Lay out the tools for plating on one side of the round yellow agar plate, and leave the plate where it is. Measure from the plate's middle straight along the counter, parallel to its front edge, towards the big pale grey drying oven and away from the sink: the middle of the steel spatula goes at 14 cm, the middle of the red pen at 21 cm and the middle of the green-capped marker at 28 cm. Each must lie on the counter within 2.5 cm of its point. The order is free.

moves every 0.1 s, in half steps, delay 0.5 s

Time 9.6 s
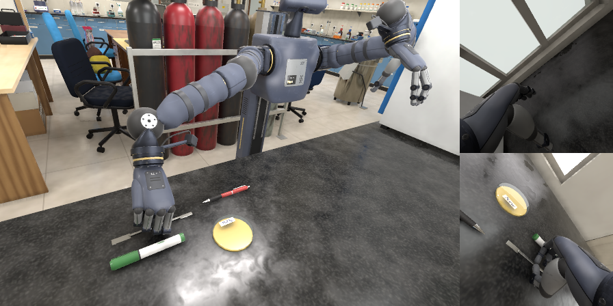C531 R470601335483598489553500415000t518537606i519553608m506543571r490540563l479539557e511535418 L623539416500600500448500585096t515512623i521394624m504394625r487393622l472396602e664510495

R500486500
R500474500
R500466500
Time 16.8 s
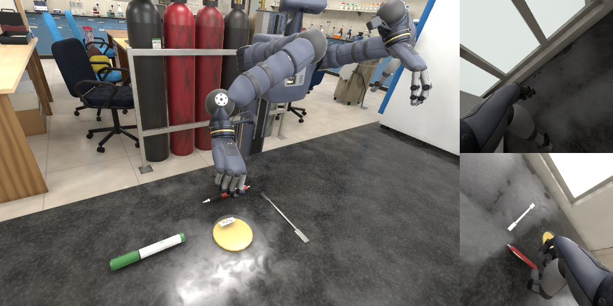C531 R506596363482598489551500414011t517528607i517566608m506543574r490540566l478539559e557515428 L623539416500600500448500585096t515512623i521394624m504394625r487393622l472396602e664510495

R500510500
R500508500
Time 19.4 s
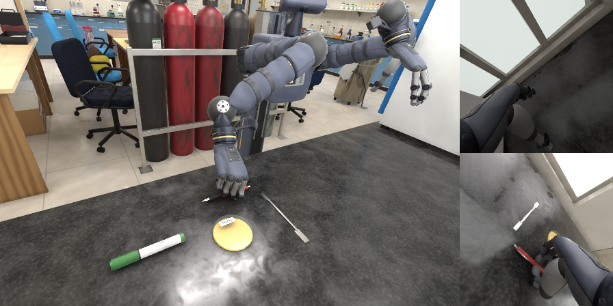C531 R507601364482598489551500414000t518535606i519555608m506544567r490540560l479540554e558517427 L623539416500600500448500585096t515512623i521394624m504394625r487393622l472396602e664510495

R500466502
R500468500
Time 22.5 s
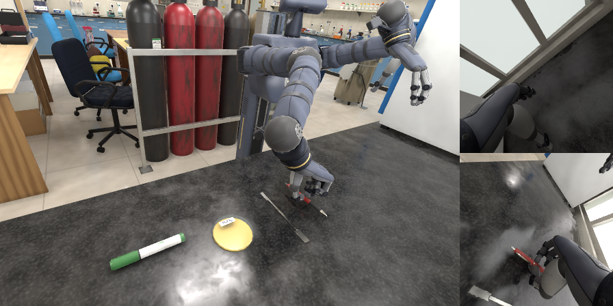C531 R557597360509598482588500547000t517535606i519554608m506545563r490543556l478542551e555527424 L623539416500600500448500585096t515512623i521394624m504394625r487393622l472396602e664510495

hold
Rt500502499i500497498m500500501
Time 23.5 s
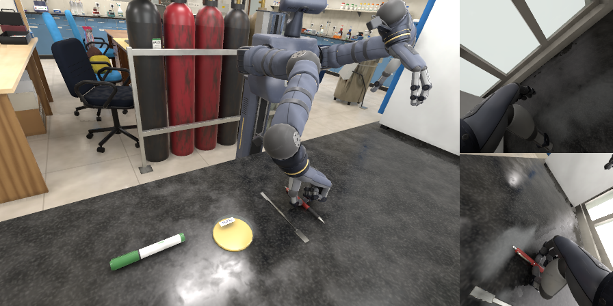C531 R557601360509598481588500547000t517534607i519555608m506544566r490542559l479541553e555529423 L623539416500600500448500585096t515512623i521394624m504394625r487393622l472396602e664510495

R453456476496530497500m500500506r500499505l501498503
R427468464494544497500i499501500r500500502l500500502
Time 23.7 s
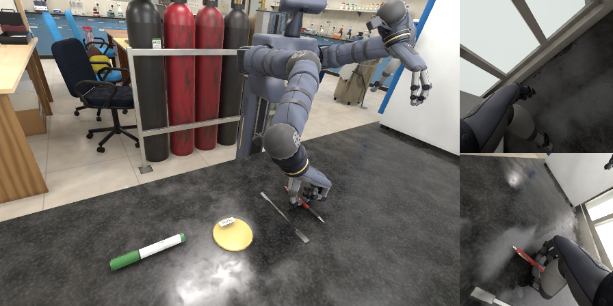C531 R557601360509598482588500547002t517533606i519556608m506544565r490542559l479541553e555529423 L623539416500600500448500585096t515512623i521394624m504394625r487393622l472396602e664510495

R402486454494554499500r500500502l500500502
R387496445492558499500m500500501
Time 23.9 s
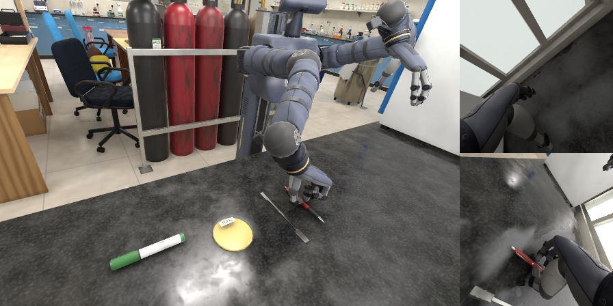C531 R557599360509598481588500547004t517532606i519558608m506544566r490542559l479541553e555528424 L623539416500600500448500585096t515512623i521394624m504394625r487393622l472396602e664510495

R382500442490558500500
R382498442490558500500l500501501
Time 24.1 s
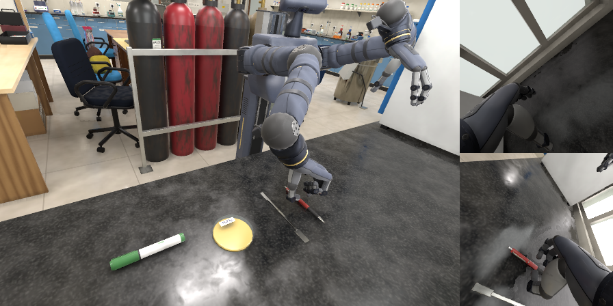C531 R555594359509598480590500543015t517525606i518568607m506543570r490541562l479539555e555524424 L623539416500600500448500585096t515512623i521394624m504394625r487393622l472396602e664510495

R382500442489558502500
R382500443489560502500
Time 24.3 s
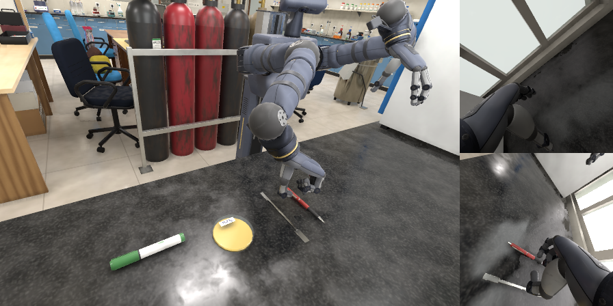C531 R547590355507597477596500528017t517525606i517569608m506544573r490540565l479538557e551522423 L623539416500600500448500585096t515512623i521394624m504394625r487393622l472396602e664510495

R382500442491560505500
R382500442491558505500
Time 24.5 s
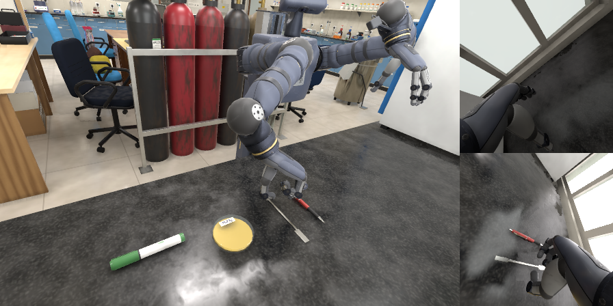C531 R535590349502597474600500508016t517525606i517569608m506544573r490540565l479538558e546521422 L623539416500600500448500585096t515512623i521394624m504394625r487393622l472396602e664510495

R382500441491558507500
R388500443491558507500
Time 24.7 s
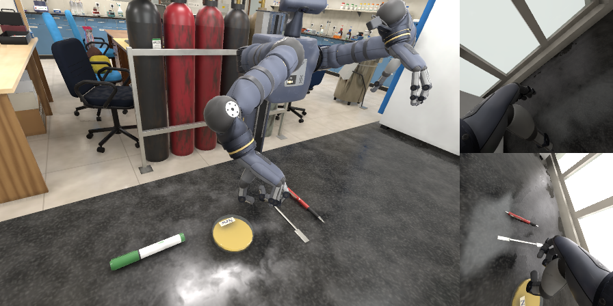C531 R522589343496596471599500486016t517525606i517569608m506544574r490540566l479539559e539522420 L623539416500600500448500585096t515512623i521394624m504394625r487393622l472396602e664510495

R407504451491552509500
R427508460492546509500
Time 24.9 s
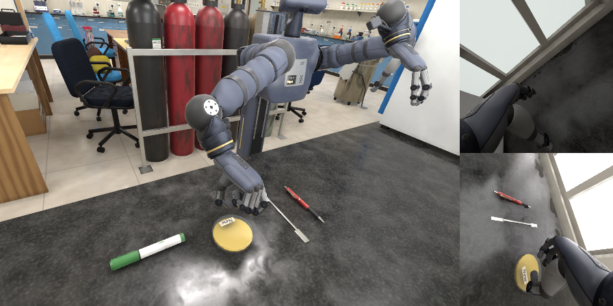C531 R509589337489595470594500465016t517525606i517569608m506544574r490540566l479539559e533523419 L623539416500600500448500585096t515512623i521394624m504394625r487393622l472396602e664510495

R455514475493530507500
R478518486495516507500
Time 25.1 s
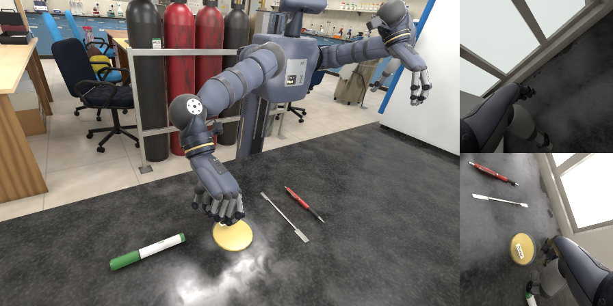C531 R496589331481594471584500446016t517525606i517569608m506544574r490540566l479539559e527526418 L623539416500600500448500585096t515512623i521394624m504394625r487393622l472396602e664510495

R495516495497506506500
R500510498497502504500
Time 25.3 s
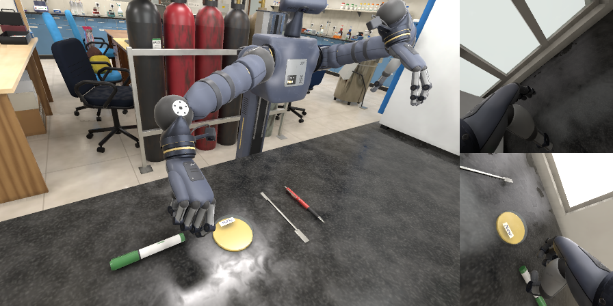C531 R484590325473593473571500429016t517525606i517569608m506544574r490540566l479539559e520530417 L623539416500600500448500585096t515512623i521394624m504394625r487393622l472396602e664510495

hold
hold
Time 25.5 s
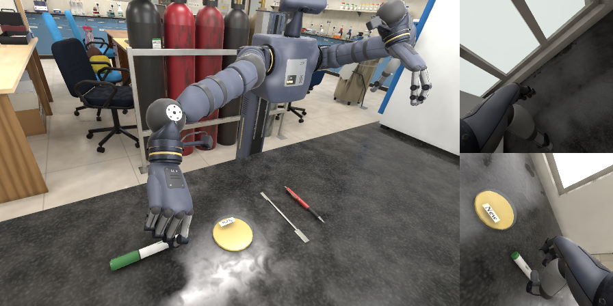C531 R475590321466591477557500418016t517525606i517569608m506544574r490540566l479539559e515534417 L623539416500600500448500585096t515512623i521394624m504394625r487393622l472396602e664510495

hold
R502502500
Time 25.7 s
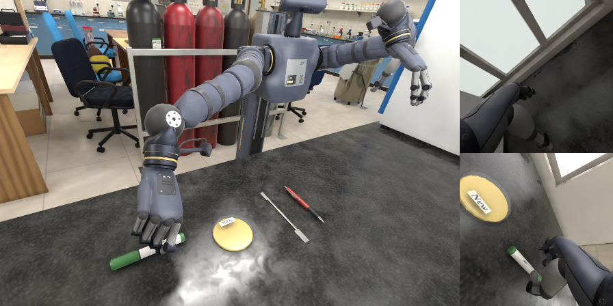C531 R472592320463590477552500414016t517525606i517569608m506544574r490540566l479539559e514537417 L623539416500600500448500585096t515512623i521394624m504394625r487393622l472396602e664510495

R500504500
R498510502
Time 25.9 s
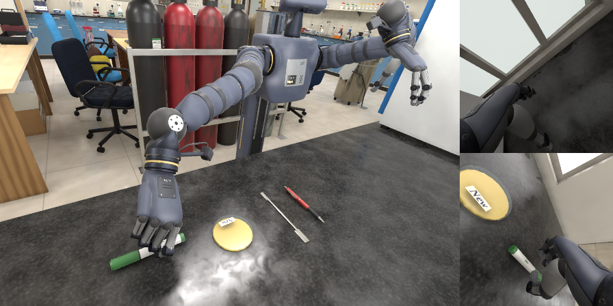C531 R472594319461589477551500414016t517525606i517569608m506544574r490540566l479539559e515538417 L623539416500600500448500585096t515512623i521394624m504394625r487393622l472396602e664510495

R496516501
R498520502
R498520500
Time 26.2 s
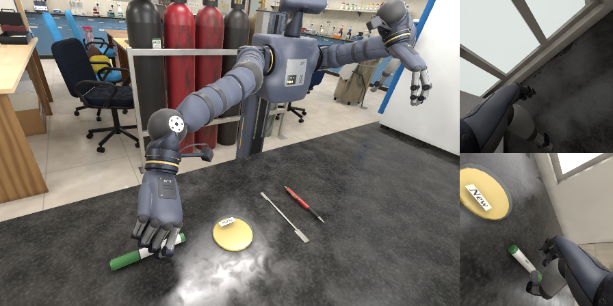C531 R472594319461589477551500414016t517525606i517569608m506544574r490540566l479539559e515538417 L623539416500600500448500585096t515512623i521394624m504394625r487393622l472396602e664510495

R500516500
R500512500
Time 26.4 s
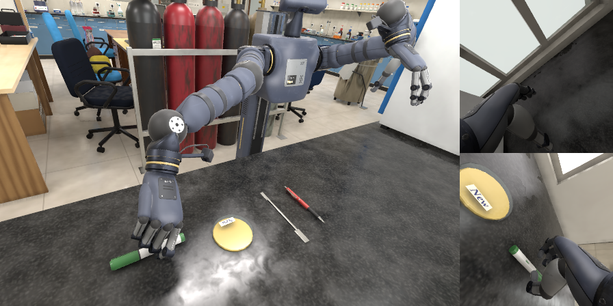C531 R472594319461589477551500414016t517525606i517569608m506544574r490540566l479539559e515538417 L623539416500600500448500585096t515512623i521394624m504394625r487393622l472396602e664510495

hold
R500504502
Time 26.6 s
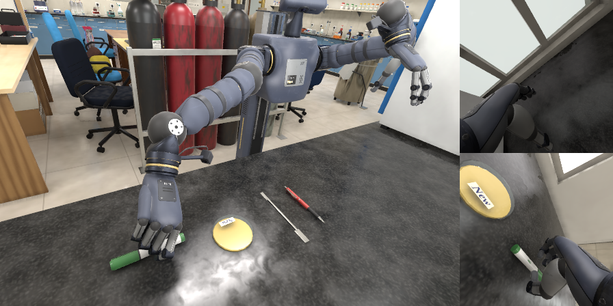C531 R472596320461589477551500414016t517525606i517569608m506544574r490540566l479539559e515539417 L623539416500600500448500585096t515512623i521394624m504394625r487393622l472396602e664510495

hold
Rt501505500i501495500
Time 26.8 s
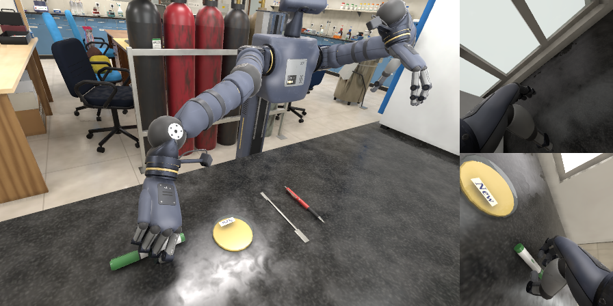C531 R471598320461589477551500414016t517525606i517569608m506544574r490540566l479539559e514540417 L623539416500600500448500585096t515512623i521394624m504394625r487393622l472396602e664510495

hold
Rt500504500i500495500
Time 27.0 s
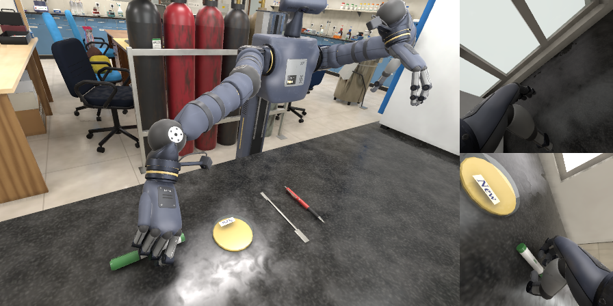C531 R471599319461589477551500414016t517525606i517569608m506544574r490540566l479539559e514541417 L623539416500600500448500585096t515512623i521394624m504394625r487393622l472396602e664510495

Rt500502500i500495500
Ri501495500
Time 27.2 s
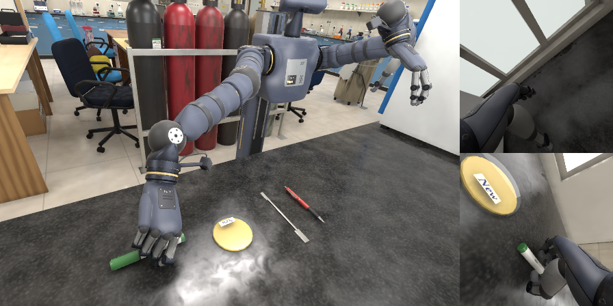C531 R471600320461589477551500414016t517525606i517569608m506544574r490540566l479539559e514541417 L623539416500600500448500585096t515512623i521394624m504394625r487393622l472396602e664510495

Rt500502500i501495500
Rt500503500i501495500
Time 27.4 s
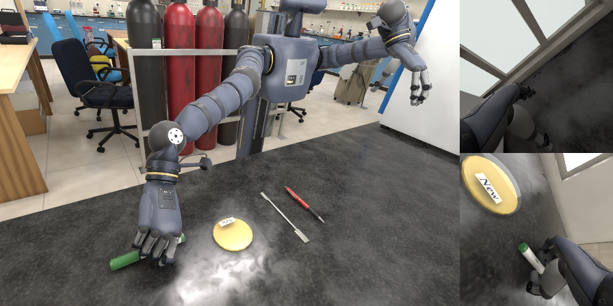C531 R471600320461589477551500414013t517527607i517566608m506544574r490540566l479539559e514541417 L623539416500600500448500585096t515512623i521394624m504394625r487393622l472396602e664510495

Rt500500499i500499499
R500500500t500502498i500498498m500500499r500500499l500500499
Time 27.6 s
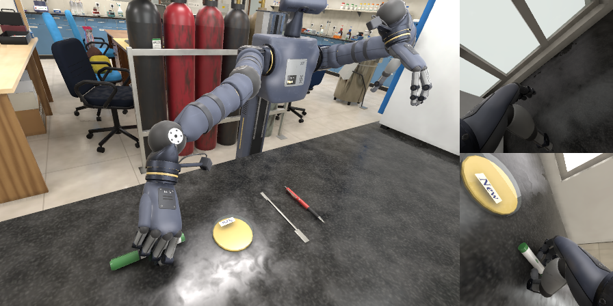C531 R471600320461589477551500414010t518529606i518564608m506544574r490540566l479539559e514541417 L623539416500600500448500585096t515512623i521394624m504394625r487393622l472396602e664510495

Rt501505497i501496497m500500497r500500497l500500497
Ri501495498
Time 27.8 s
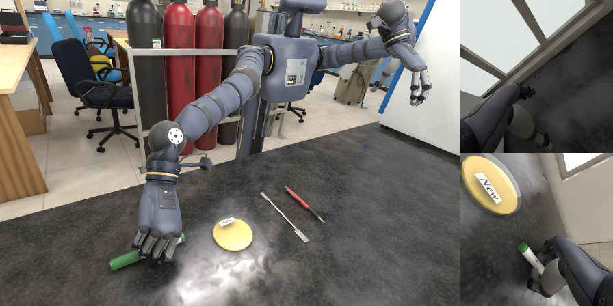C531 R471600320461589477551500414007t518530607i518561608m507544574r490540566l479539559e514541417 L623539416500600500448500585096t515512623i521394624m504394625r487393622l472396602e664510495

Rt500505498i501493497m500500497r500500497l501501497
Rm500500497r500500497l501501498
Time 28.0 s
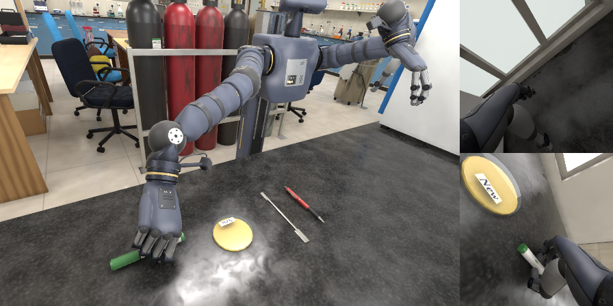C531 R471600320461589477551500414006t517531607i519559608m507544574r490540566l479539559e514541417 L623539416500600500448500585096t515512623i521394624m504394625r487393622l472396602e664510495

Rm500500497l501501498
Rm500500497r499500497l500500498
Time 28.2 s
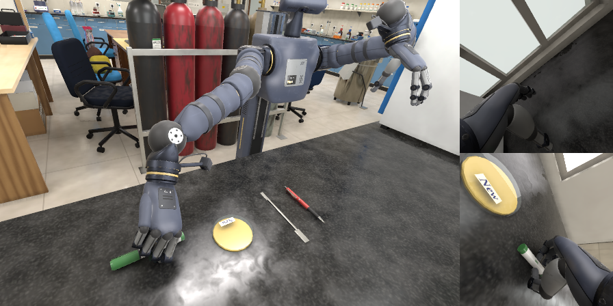C531 R471600320461589477551500414005t518531606i518559607m507544573r490540565l479539559e514541417 L623539416500600500448500585096t515512623i521394624m504394625r487393622l472396602e664510495

R500496500
R500490500m500500497r500501497l500500498
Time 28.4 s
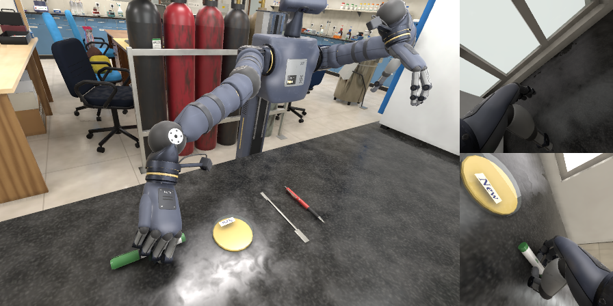C531 R471600320461589477551500414004t518532606i519560608m507544571r491540563l479539556e514541417 L623539416500600500448500585096t515512623i521394624m504394625r487393622l472396602e664510495

R500480500
R502470500m500500497r500501498l500501498
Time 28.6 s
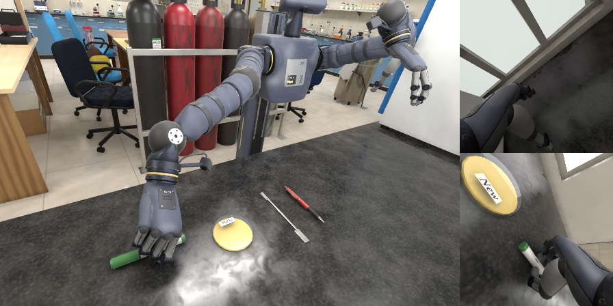C531 R471600320461589477551500414004t518532606i518559608m507544570r491540562l479540555e514541417 L623539416500600500448500585096t515512623i521394624m504394625r487393622l472396602e664510495

R502464500
R500464500
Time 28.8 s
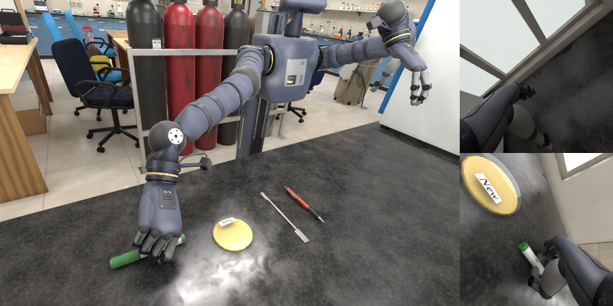C531 R471600320461589477551500414004t518533606i518560608m507544568r490540560l479540554e514541417 L623539416500600500448500585096t515512623i521394624m504394625r487393622l472396602e664510495

R500474502m500501499r500501499
R500488502
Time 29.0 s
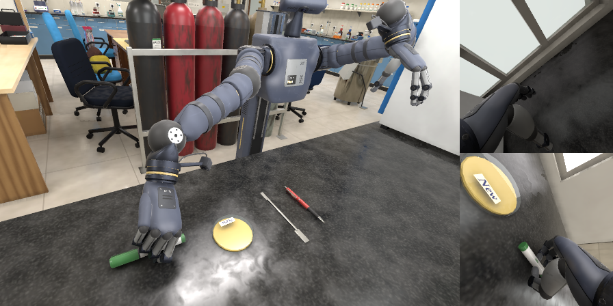C531 R471599320461589477551500414004t518533606i518560608m507544566r490540559l479540553e514541417 L623539416500600500448500585096t515512623i521394624m504394625r487393622l472396602e664510495

R500496500
hold
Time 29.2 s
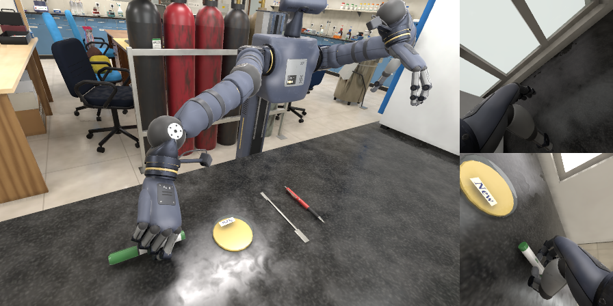C531 R471595319461589477551500414004t518533606i518560608m507544564r490541557l479541552e515538417 L623539416500600500448500585096t515512623i521394624m504394625r487393622l472396602e664510495

hold
R513498508500492500500
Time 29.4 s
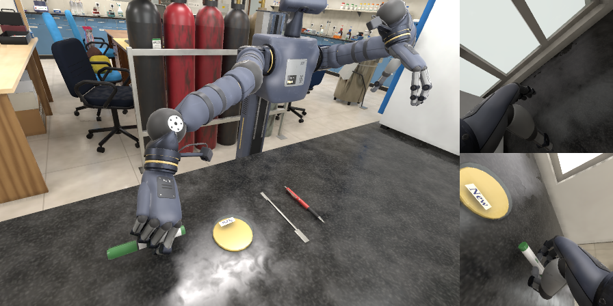C531 R471592319461589477551500414004t518533606i518560608m507544563r490541557l478541551e515536417 L623539416500600500448500585096t515512623i521394624m504394625r487393622l472396602e664510495

R528496515500484500500
R556490527500470500500
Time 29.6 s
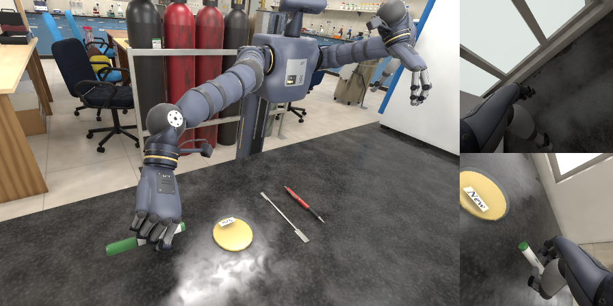C531 R471591320461589477551500414004t518533606i518560608m507544563r490542556l478541551e515536417 L623539416500600500448500585096t515512623i521394624m504394625r487393622l472396602e664510495

R579488541500460500500
R601488553500452500500
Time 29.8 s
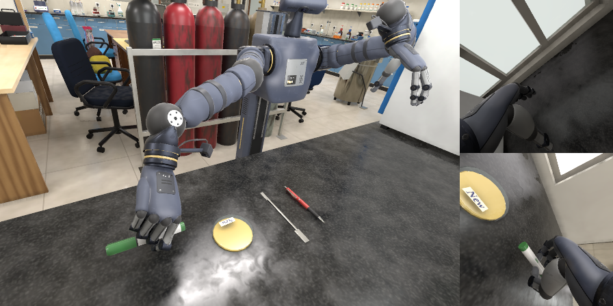C531 R471591320461589477551500414004t518533606i518560608m507545563r490542556l478541551e515536417 L623539416500600500448500585096t515512623i521394624m504394625r487393622l472396602e664510495

R614492561502448500500
R619496564502448500500
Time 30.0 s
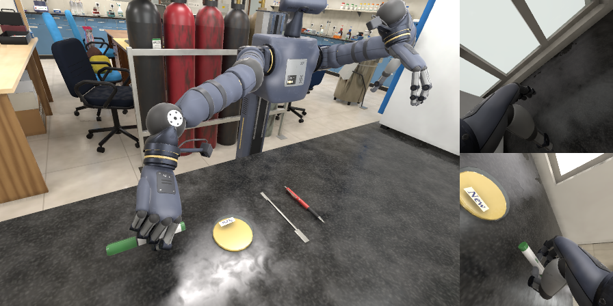C531 R472591320461589476553500415004t518533606i518560608m507545563r490542556l478541551e516535417 L623539416500600500448500585096t515512623i521394624m504394625r487393622l472396602e664510495

R621500564502448500500
R622502562502448500500
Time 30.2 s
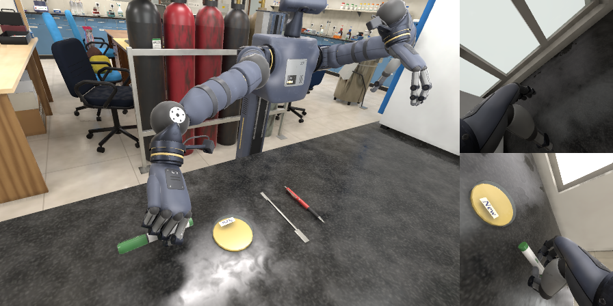C531 R480590323465589471564500423004t518533606i518560608m507545563r490542556l478541551e525529417 L623539416500600500448500585096t515512623i521394624m504394625r487393622l472396602e664510495

R620500562502448500500
R620500562502448500500
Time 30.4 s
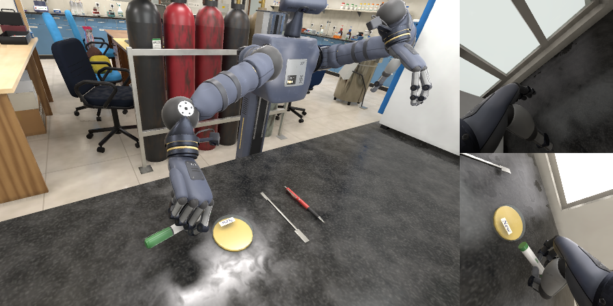C531 R488589327469589466573499432004t518533606i518560608m507545563r490542556l478541551e529526418 L623539416500600500448500585096t515512623i521394624m504394625r487393622l472396602e664510495

R620500562502448498500
R620502562502448498500e550482528
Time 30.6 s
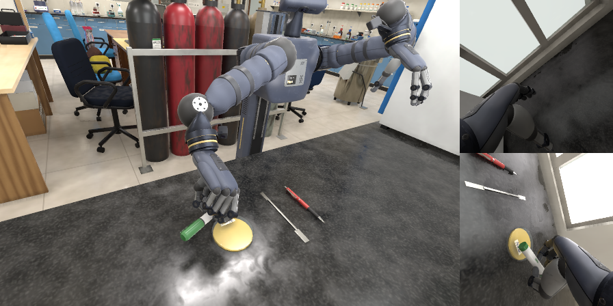C531 R501588334476589461585500447004t518533606i518560608m507545563r490542556l478541551e537521420 L623539416500600500448500585096t515512623i521394624m504394625r487393622l472396602e664510495

R620500562502446500500
R618500561502446500500e540476531
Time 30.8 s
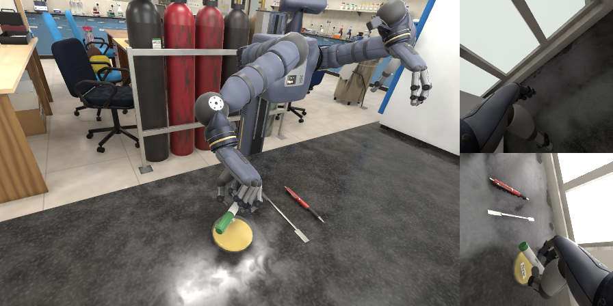C531 R514589340483589457593500464004t518533606i518560608m507545563r490542556l478541551e545518422 L623539416500600500448500585096t515512623i521394624m504394625r487393622l472396602e664510495

R614502559502448500500e516460527
R599510550502452498500e495460515
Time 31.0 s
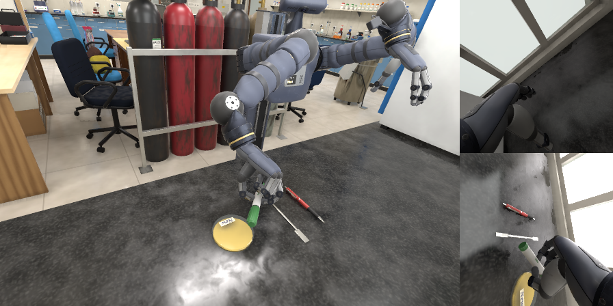C531 R527588346491588454598501482004t518533606i518560608m507545563r490542556l478541551e552516425 L623539416500600500448500585096t515512623i521394624m504394625r487393622l472396602e664510495

R578518541502458500500e493480505
R550530526502470500500e497504495
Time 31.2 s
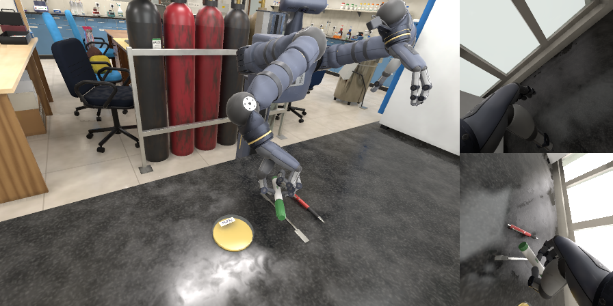C531 R543589354502589454600500506004t518533606i518560608m507545563r490542556l478541551e560513430 L623539416500600500448500585096t515512623i521394624m504394625r487393622l472396602e664510495

R528540513502484500500
R509540506500494498500
